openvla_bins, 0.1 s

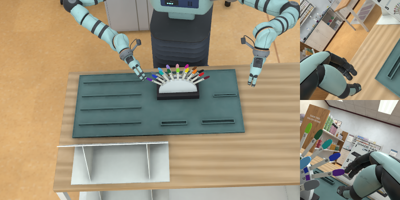R -30 -109 1872, 57 76 32, 4 36 -93, 28, tips 13 19 104, 21 60 106, 5 60 105. L 419 -80 1675, 6 57 82, 25 -80 54, 16, tips 12 -25 104, 20 -53 105, 5 -53 105. Base. Camera 1605, -6 -57 -82

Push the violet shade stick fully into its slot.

125 126 126 128 128 128 89 128 128 128 128 128 128 128 128 128 128 128 128 128 128 128 50 128 128 128 128 128 128 128 128 128 128 128 128
